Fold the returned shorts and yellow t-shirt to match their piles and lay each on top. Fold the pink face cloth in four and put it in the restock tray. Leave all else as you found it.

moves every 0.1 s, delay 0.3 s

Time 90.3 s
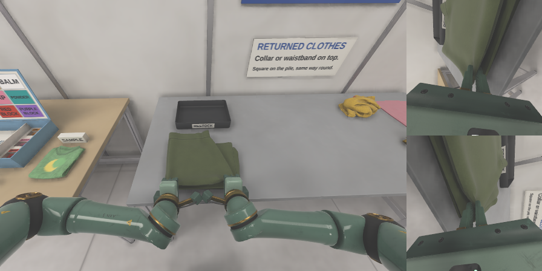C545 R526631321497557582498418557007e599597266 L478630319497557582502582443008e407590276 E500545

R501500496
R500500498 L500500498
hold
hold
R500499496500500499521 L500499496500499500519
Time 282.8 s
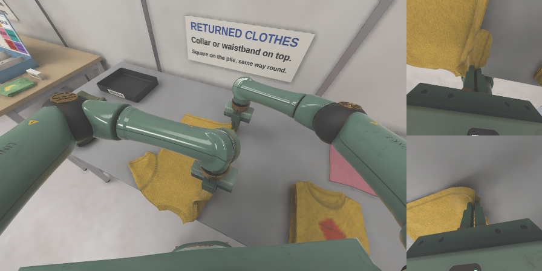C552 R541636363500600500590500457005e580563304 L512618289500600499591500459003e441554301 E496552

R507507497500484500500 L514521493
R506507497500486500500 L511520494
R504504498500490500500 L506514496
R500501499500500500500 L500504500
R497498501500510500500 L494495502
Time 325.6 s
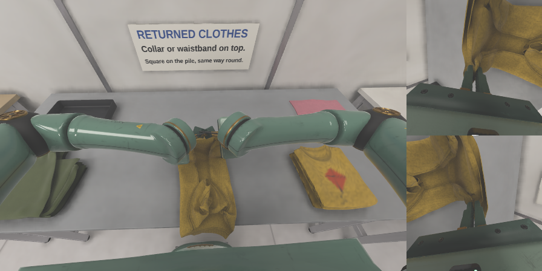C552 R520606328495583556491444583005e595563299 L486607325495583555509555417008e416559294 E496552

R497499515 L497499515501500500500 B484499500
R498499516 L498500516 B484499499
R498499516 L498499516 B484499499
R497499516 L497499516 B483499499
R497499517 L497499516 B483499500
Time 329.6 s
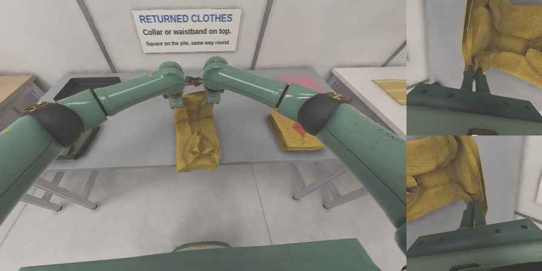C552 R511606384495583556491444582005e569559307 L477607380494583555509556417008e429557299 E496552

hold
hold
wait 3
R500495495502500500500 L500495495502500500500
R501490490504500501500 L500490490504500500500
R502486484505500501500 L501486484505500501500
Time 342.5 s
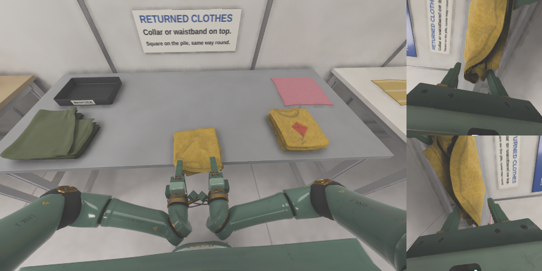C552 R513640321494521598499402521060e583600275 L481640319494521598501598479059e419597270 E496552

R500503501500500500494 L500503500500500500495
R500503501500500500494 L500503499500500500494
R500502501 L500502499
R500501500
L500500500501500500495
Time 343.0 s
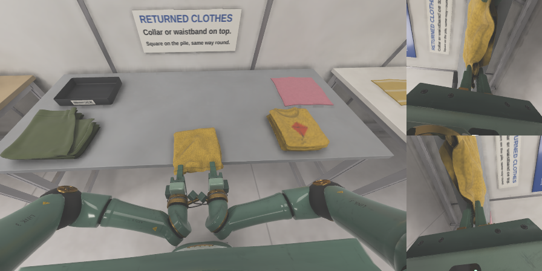C552 R513641321495521598498402521006e582601274 L481641319494521598501598479009e419597270 E496552

hold
hold
hold
hold
hold
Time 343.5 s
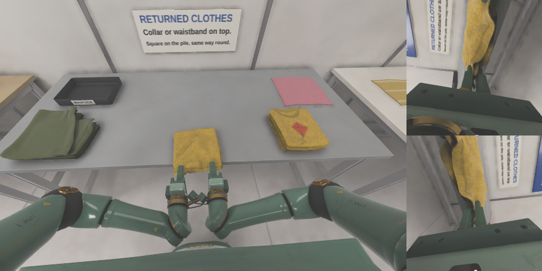C552 R513641322495521598498402521006e582601274 L481641319494520598501598480008e420597270 E496552

R501495500499500500500 L500495501498500500500
R501489501496499500500 L500489502495499499500
R500483503494499500500e509490510 L500482503493499499500e492491508
R499479504492499500500e509489512 L499479503492499499500e491489509
R500478504491499499500e509489510 L499477504492499500500
R500477504491499499500e509489509 L500476505491499500500
R500477505491499499500 L500476506490499499500
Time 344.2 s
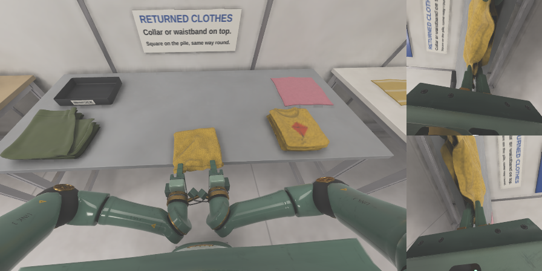C552 R513637322494526596498403526006e584599276 L481637320494526596502596474008e418595271 E496552

R500477506489500499500 L499477506489499499500
R500477507489500499500 L499477508489499499500
R499477507489500499500 L499477508489500499500
R499476507489500499500e499491510 L500477508489500499500
R499476507489500499500e497491510 L499477507489500499500e497487510
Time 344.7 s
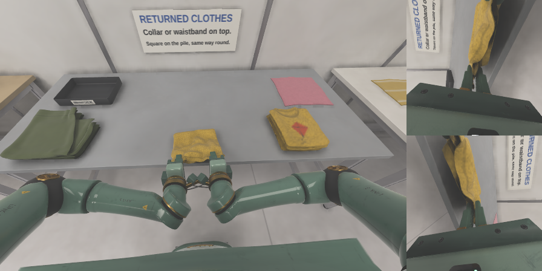C552 R513624325493545589496410544006e589592282 L480624323493545589504589455008e413588276 E496552

R499477506489500499500e495493509 L499477506488500499500
R500477504488501499500e493495508 L499477504488500499500
R500476500488501499500 L500476501488500499500
R500475498488500499500 L500476499488500500500
R500475497488500499500 L500475498488500500500
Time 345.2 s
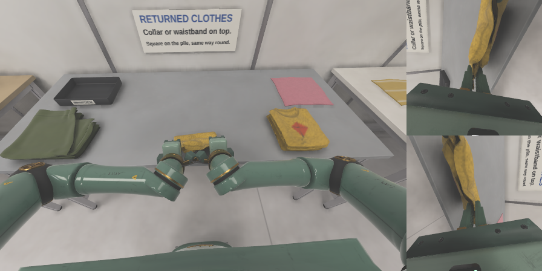C552 R513614328493560580495420560006e589589286 L480614326494561579505580440008e411583280 E496552

R500475498488500498500 L500475498488499499500
R500474497488500498500e488484517 L500475497488499499500
R500474497488500499500e495468526 L500475497487500499500
R501476497488501499500e501456529 L501476497487500499500e499464519
R502477496487501498500e504450528 L501477496487500499500e496457519
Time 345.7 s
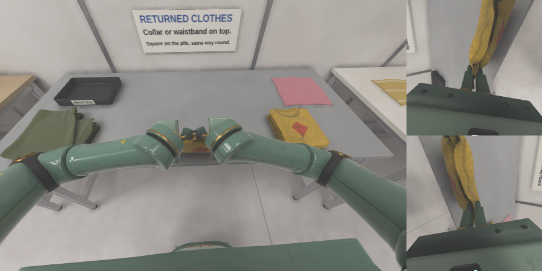C552 R513601328494576565494435576006e583587289 L480601326495576564507565424008e413578284 E496552

R502477493489500498490e506449523 L500477494489500500500e496459515
R502478490490500499500e506452518 L500478490490500499500
R502479485491501499500 L501479485491500499500
R502480480491501499500 L501480480491500499500
R502482476492500499500 L501481476492500500500
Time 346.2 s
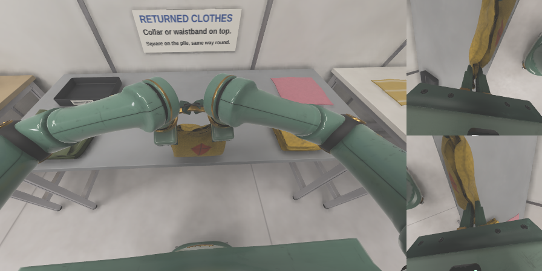C552 R513587325496588547492453588005e583561304 L480587323496589546507546412008e413558294 E496552

R503485474492500499500 L501484474492500500500
R503488474493501499500 L501488474493500500500
R503491475494501500500 L501491475494500500500
R502493475495501500500e499485501 L502492476496501500500e501487501
R502494474e497486501 L503493475497501499500
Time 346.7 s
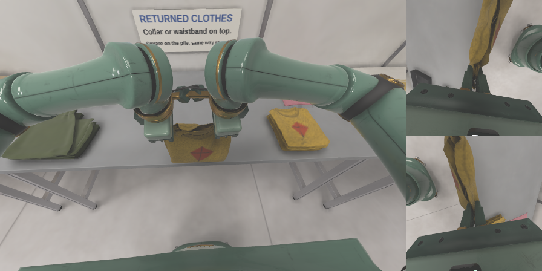C552 R514577314497594534492466594005e584544307 L481577312498594533508533406008e412543296 E496552

R502495474497501499500e497485502 L502495475497501500500
R503497474497501499500e496485501 L502496475497500500500
R502498478 L502497479497500500500
R502499483498501500500 L501499484
R501499491 L500500491499501500500
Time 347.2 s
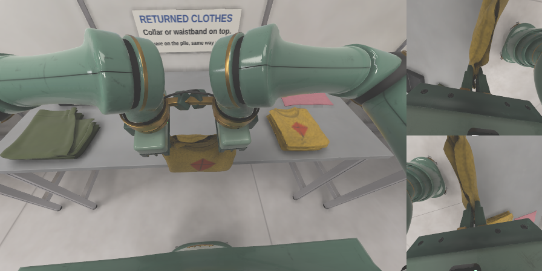C552 R515574302498596529493471595005e583538308 L482574300498596528507528404008e413537297 E496552

hold
R500500500 L500499500499500500500
hold
hold
hold
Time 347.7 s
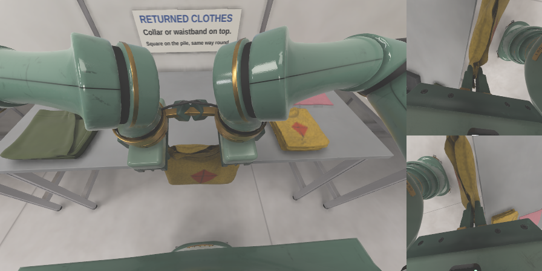C552 R516574295498596527494473596005e582534308 L482574294499597526506526404008e414534297 E496552

hold
hold
hold
hold
hold
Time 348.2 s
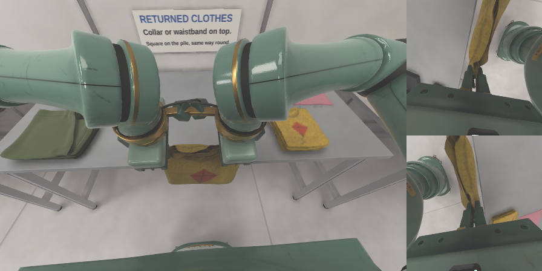C552 R516574295498596526494473596005e582534308 L482574294498597526507526404008e414534297 E496552

hold
hold
hold
hold
hold
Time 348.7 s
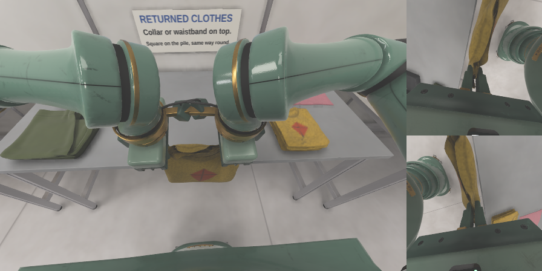C552 R516574295498596526494473596005e582534308 L482574294498597526507526404008e414534297 E496552

B500498500
B502493500
B505485500
L502500500 B507476501
B510468501
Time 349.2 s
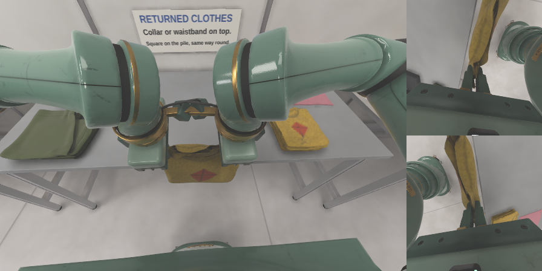C552 R516574295498596526494473596005e582534308 L482574294499597526507526404008e414534297 E496552

B512460501
B514453501
B515447501
B517442501
B519438501
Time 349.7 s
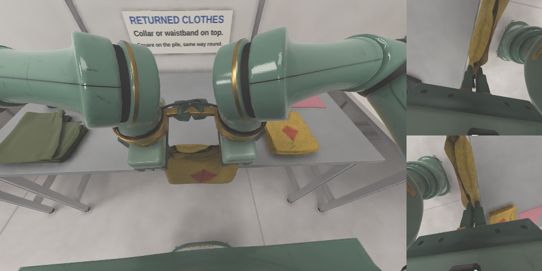C552 R516574295498596527494473596005e583534308 L482574294499597526507526404008e414534297 E496552

B520434501
B520431501
B521430501
B521430502
B521430502
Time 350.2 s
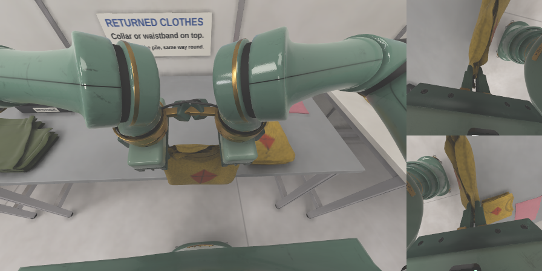C552 R516574295498596526494474596005e579534307 L482574294499597526507526404008e411534296 E496552

B520432501
B519435501
B518439501
B517445501
B515450501
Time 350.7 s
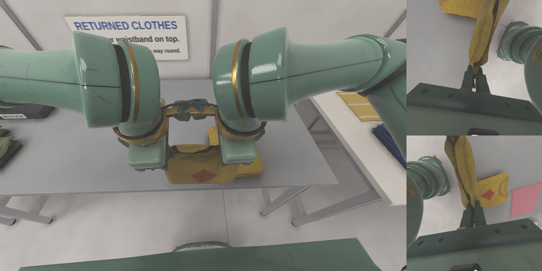C552 R516574295498596526494474596005e579534307 L482574294498597526506526404008e410534296 E496552

B513456501
B511463501
B509472501
B506480500
B503488500
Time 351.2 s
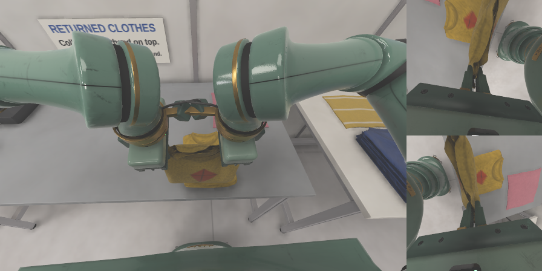C552 R516574295498596526494474596005e580534307 L482574294498597526506526404008e412534296 E496552

hold
R499499498
hold
hold
hold
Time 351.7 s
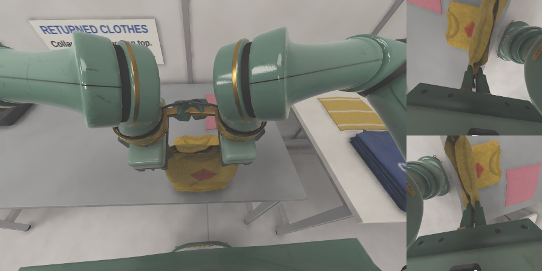C552 R516574295498596526494473596005e582534308 L482574294498597526506526404008e414534297 E496552

hold
hold
hold
R500500500 L500500500
R500504500 L500504499
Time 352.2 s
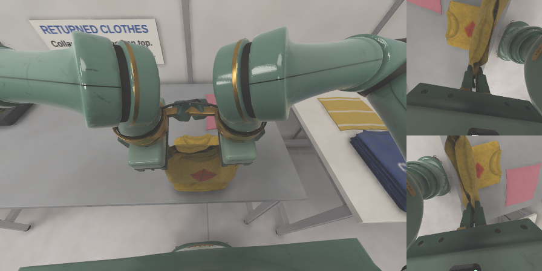C552 R516574295498596526494473596005e582534308 L482574294498597526507526404008e414534297 E496552

R499508500499500500500 L500508499499500500500
R499512500498500500500 L500513500
R499515502498500500500 L500516501498501500500
R499517504497500500500 L500518502497501500500
R500517505496500499500 L499517504496500500500
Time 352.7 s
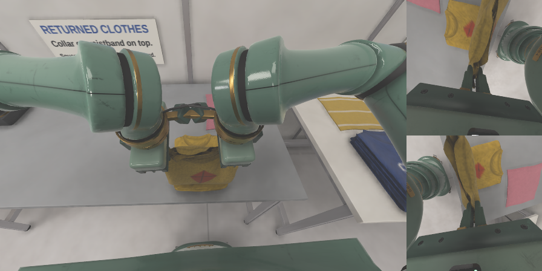C552 R515576296498597526494474596005e582535308 L482576294498597525506525403008e414535297 E496552

R500516507495500499500 L499516507496500500500e497523497
R499514510495500500500 L499514510495500499500
R499512512494500500500e504522496 L500512513494500499500
R499510514494500500500e503519496 L499510514494500500500
R499508515494500500500e502515497 L499508515494500500500
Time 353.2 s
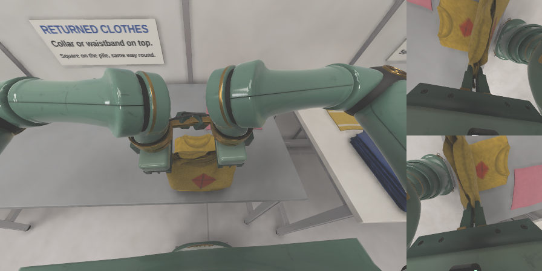C552 R515585299499598519494481598005e583545308 L482585296499598519506519402008e413545296 E496552

R499508516494500500500e501513497 L499508516494500499500
R499508516494500499500e499511498 L499508516494500499500
R499508516494500499500e498511498 L499508516494500500500
R499509515494500500500 L499509515494500500500
R499509515495500500500 L500510515494499499500
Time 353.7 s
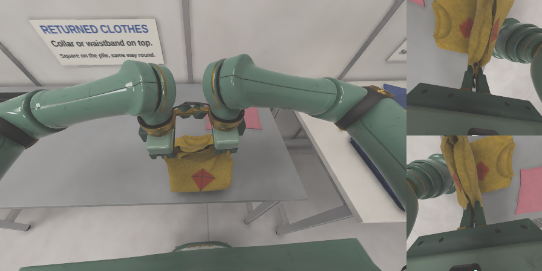C552 R515590307499600507494493600005e585554306 L482590305500600508506508400008e412554295 E496552

R499510514495500500500 L500511514495499499500
R499510514495500500500 L499510514495500500500
R499511514495500500500 L499511513495500500500
R499511514495500499500 L499511513494500500500
R499511513494500499500 L499511514494500499500
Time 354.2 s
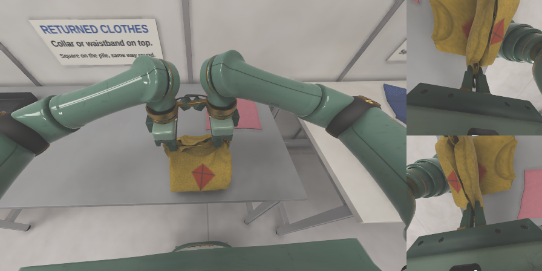C552 R514595315500600497494503600005e583559305 L481596313500600497506497400008e414559294 E496552

R499511513494500500500 L499511514495500499500
R499512513495500500500 L499512513495500500500e510511500
R499512512495500500500 L499512512495500500500
R499512512495500500500 L500512512495500500500
R500511513496500500500 L499512513495500500500
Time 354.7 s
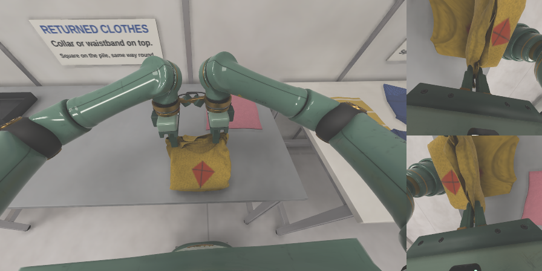C552 R514602323501599485494515599005e579564304 L481602321501599486506486401008e418564294 E496552

R500512513496500499500e488509498 L499513512495500500500
R499513512495500499500e486509497 L499513512495500499500
R498513511495500500500 L500513512496500499500
R499512512496500500500 L499513512496500500500
R500513511496500500500 L500513510496500500500
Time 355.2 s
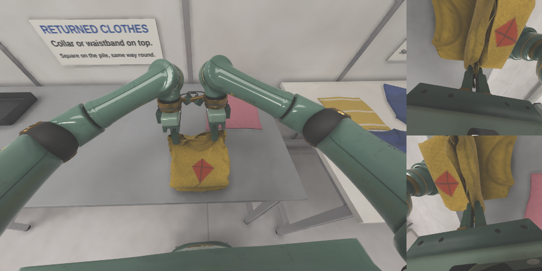C552 R514608329502597477494523597005e574566304 L480608327501597477506477403008e423566295 E496552

R500512510496500500500 L500512510496500500500
R499510509497501499500 L499510509497500500500
R499507506498500499500 L500507506497500500500
R500504503499500500500 L500504503
hold
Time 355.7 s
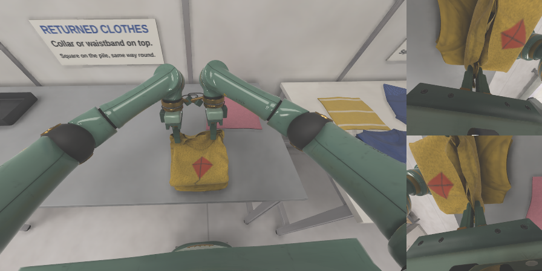C552 R513615335502595469494531595005e566569303 L480615333502595469505469405008e431569295 E496552

hold
hold
hold
R500502502499500500500 L500502501499500500500
R500505504498500500500 L500506504498500500500
R500508506497500500500 L500509506497500500500
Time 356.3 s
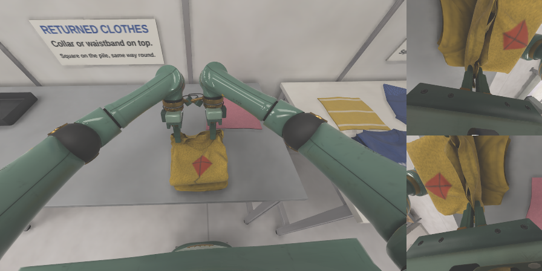C552 R513617336502595467494533594005e563570303 L480617334502594467505467406008e434569296 E496552

R500510507497500499500 L500510507497499499500
R500510508497500499500 L500509508497499499500
R500509507497500500500 L500510507497500500500
R500508507498500500500 L500509506497500500500
R501507505498500500500 L501507504498500500500
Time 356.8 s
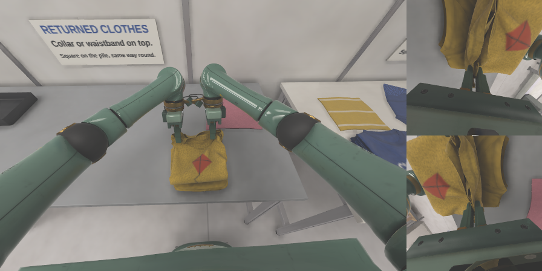C552 R513620339502593463494537593005e558569303 L480620337502593464506464407008e438569296 E496552

R500504503 L500504502
hold
R500500500
hold
hold
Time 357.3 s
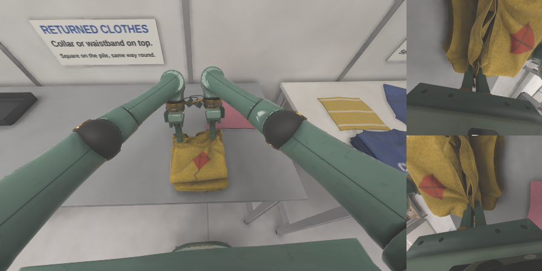C552 R513624342502591459494541591005e551567303 L480624340503591459506459409008e447567297 E496552

hold
R500500499500500499529 L500500500500500500528
hold
hold
hold
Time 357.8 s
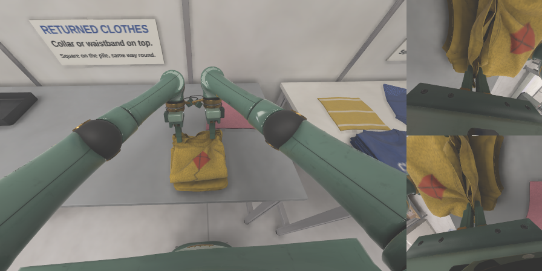C552 R513624342502591459495541591007e551567303 L480624340503591460506459409010e447567297 E496552

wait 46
R500499500 L500500500
R500499503502500500500 L500499504501500501500
R500497507504500500500 L500498508503501501500
R500494511507500501500 L500494512508500501500
R499491514510500501500 L500491515511500501500
R499488513512500501500 L499488514512500501500
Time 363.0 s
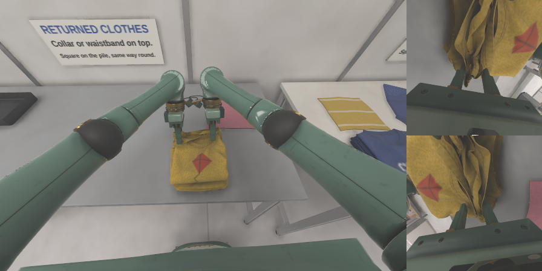C552 R513624342503592460495540591034e550567303 L480625340503592460506460409036e448567297 E496552

R499486511512500501500 L499486512511500500500
R500486509510499501500 L499486509510500500500
R500485508509500501500 L499485508510500501500
R500484507509500500500 L499484507509500501500
R500483506509500500500 L499483506508500500500
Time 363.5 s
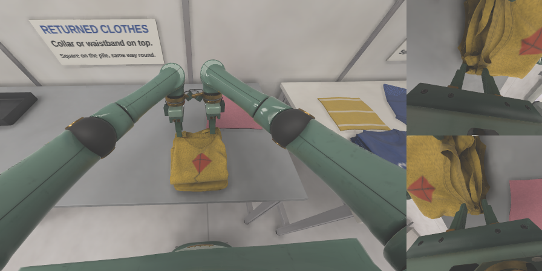C552 R513619349502598478494522597034e557567304 L480619348501597478506478403036e441566297 E496552

R500483505508500501500 L499483505508500500500
R500483504508500501500 L500483504508500500500
R500485503507500501500 L500485503507500501500
R500488502505500500500 L500488501505500501500e495501499
R500493501 L500493500
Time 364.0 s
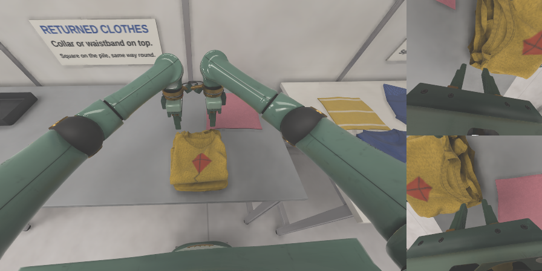C552 R513611353501600493494507600034e562566305 L479611351500600492506492400036e436565297 E496552

hold
L500499500
hold
R500500498500500500506
R499500492
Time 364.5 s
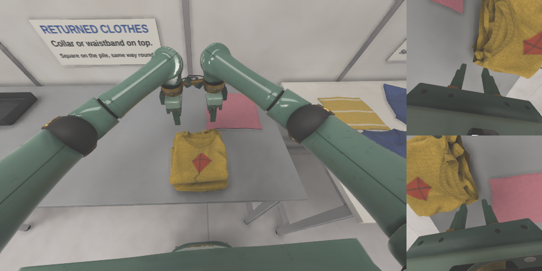C552 R513606354501600500494500600034e565565305 L479606352499600500506500400036e434565297 E496552

R498500485
R497500476
R496501471500500501500e513509495
R494503468e511509495
R494504467e510507496
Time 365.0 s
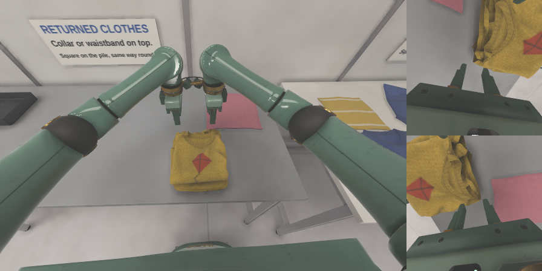C552 R513606351501600500494500600040e566566305 L479606352499600499506500400036e434565297 E496552

R493504466e508505497
R493504467
R492505466
R491507465
R490510466
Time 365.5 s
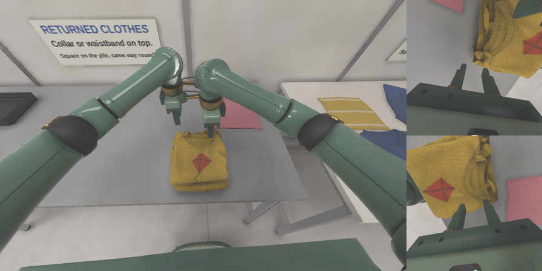C552 R510608335500600501494499600040e572570303 L479607352499600499506499400036e434565297 E496552

R490513468
R492516476e496516493
R494518484
R497519491
R498517496
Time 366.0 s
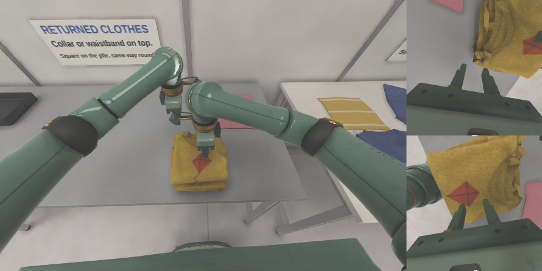C552 R505613318500600501494499600040e573573301 L479607352499600499506500400036e434565297 E496552

R499511498
hold
hold
hold
R500501500
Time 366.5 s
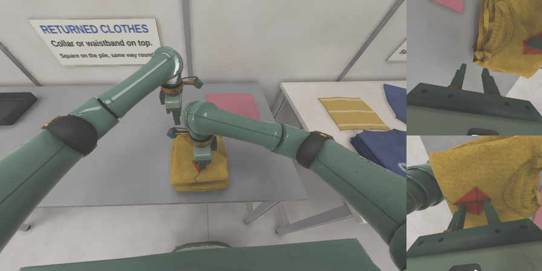C552 R503621313500600500494500600040e572580297 L479606352499600500506500400036e434565297 E496552

R500503500
R500505499
R500505499
R500506499
R500506500
R500506500
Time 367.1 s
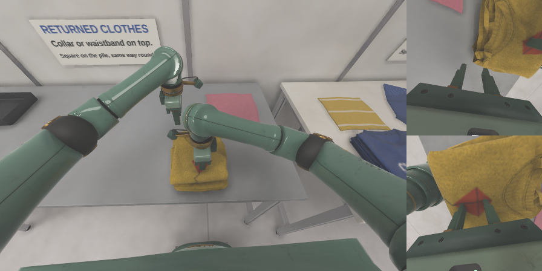C552 R503623313500600500494500600040e572581297 L479606352499600499506500400036e434565297 E496552

R500505500
R500505499500499500500
R500505499
R500506500
R500506500
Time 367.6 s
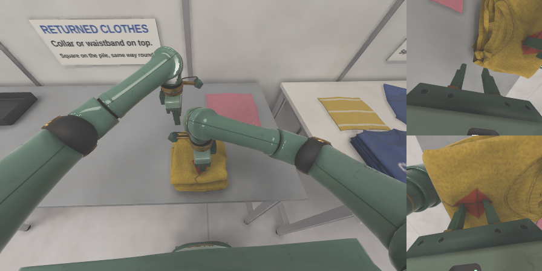C552 R503626313500600500494500600040e572583295 L479606352499600500506500400036e434565297 E496552

R500506500
R500506500
R500499500
hold
hold
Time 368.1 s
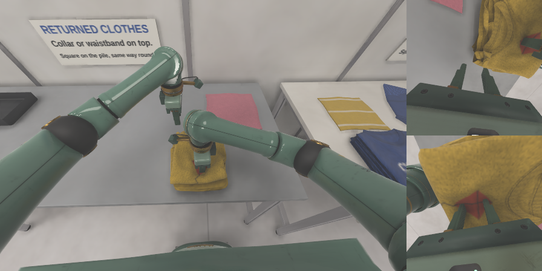C552 R503628314500600500493500600040e571584295 L479606352499600500506500400036e434565298 E496552

hold
hold
hold
R501492500500501500504 L500500500500500500508
R501482500
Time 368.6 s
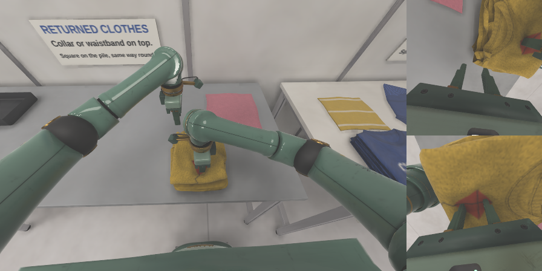C552 R503628314500600500493500600040e571584295 L479606352499600500506500400036e434565297 E496552

R501473500
R503470501
R514471509
R525476517e521484505
R531484522e524491500
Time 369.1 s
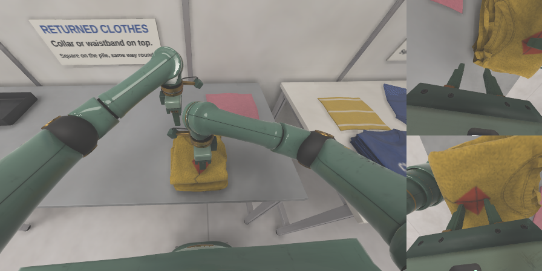C552 R503620314500600500494500600044e572579298 L479606352499600499506500400044e434565297 E496552

R532491523e523495497
R531496524 L501500499
R530499524500501500500 L503500499
R529500525 L505502500
R529500526 L507502500
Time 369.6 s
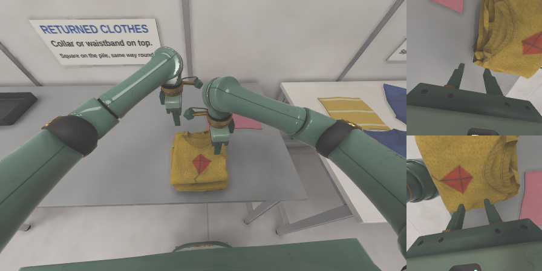C552 R518610325500600500494500600044e584572299 L480607352499600500506500400044e434565297 E496552

R529500526 L508503499
R529501527e508503496 L509503499
R529501528e505503497 L511504500
R528501529e503501498 L513504500
R528500529e501499500 L513505500501500499500
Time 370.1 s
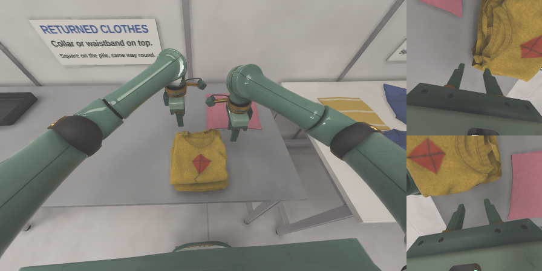C552 R534611338499600500495500600044e591571297 L483608352499600499506499400044e437565298 E496552

R526501528 L513505499
R521502524 L511504499
R515501519 L509503500
R508500510
hold
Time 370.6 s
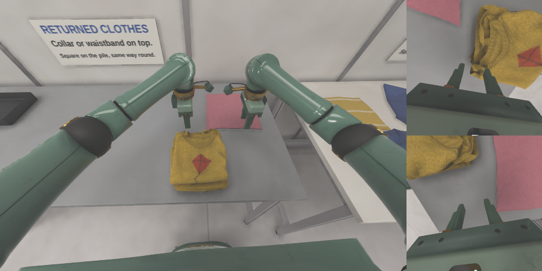C552 R547611352499600499495501600044e592571297 L489610352500600500506500400044e441566297 E496552

hold
hold
hold
B502499499
B506497498
